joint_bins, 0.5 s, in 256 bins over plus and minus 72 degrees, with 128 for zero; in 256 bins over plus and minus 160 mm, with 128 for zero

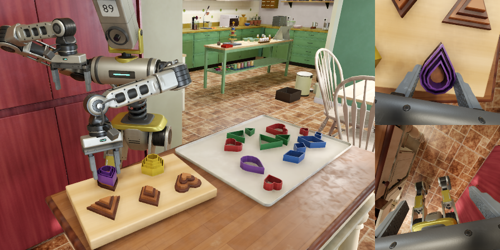R joints 127 36 -90 112 -54 98 -102, 325 -106 252, 0 0 -100, 0 -100 0, 110. L joints 103 16 -110 67 96 -79 87, 576 114 67, 16 12 -98, 61 -79 0, 57. Torso joints 401. Base. Camera 1267 469 546, -91 -14 -40, -16 99 1

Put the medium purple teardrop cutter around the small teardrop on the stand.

128 128 128 128 128 128 128 255 128 127 125 128 129 131 128 168 128 128 128 128
